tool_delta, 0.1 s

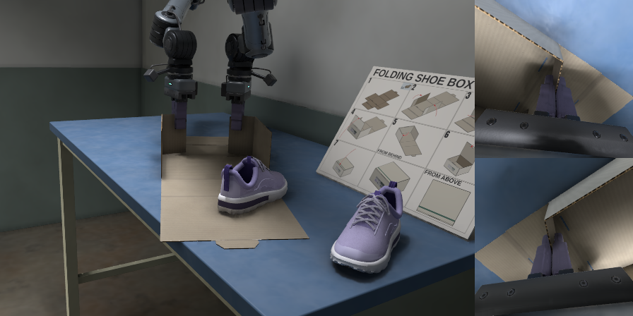R 12 244 1240, 0 100 0, -22 0 -98, 6. L -145 243 1218, 0 100 0, -51 0 86, 6. Base. Camera 328, 1 26 97, 100 -5 0

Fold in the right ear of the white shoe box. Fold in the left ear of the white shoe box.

R505517500500500456500 L504482500500500544500 B500500500
